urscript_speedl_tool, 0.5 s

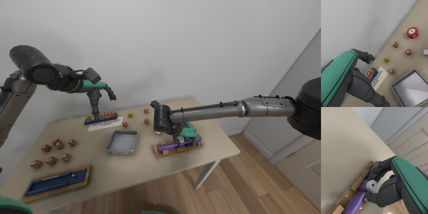R 85 424 273, -1 100 0, 90 1 44, 31, tips 15 24 125, 24 70 125, 6 70 125, -10 40 66, -21 39 60. L -221 267 318, 0 100 0, -16 0 -99, 96, tips 15 12 123, 23 -106 124, 6 -106 125, -10 -40 67, -22 -39 60. Base. Camera 489, -1 65 76, 100 2 0

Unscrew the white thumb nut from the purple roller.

speedl(in_tool([0.000, 0.000, -0.003, -0.02, 0.02, 1.03]), a=5) # right
rq_move(239) # right
set_thumb([0.000, 0.011, 0.000]) # right
set_index([0.000, -0.016, 0.000]) # right
set_middle([0.002, -0.017, 0.000]) # right
set_ring([0.000, 0.000, 0.000]) # right
set_little([0.000, 0.000, 0.000]) # right
speedl(in_tool([0.000, 0.000, 0.000, 0.00, 0.00, 0.00]), a=5) # left
rq_move(0) # left
set_thumb([0.000, 0.000, 0.000]) # left
set_index([0.000, 0.000, 0.000]) # left
set_middle([0.000, 0.000, 0.000]) # left
set_ring([0.000, 0.000, 0.000]) # left
set_little([0.000, 0.000, 0.000]) # left
set_base([0.000, 0.000, 0.000])
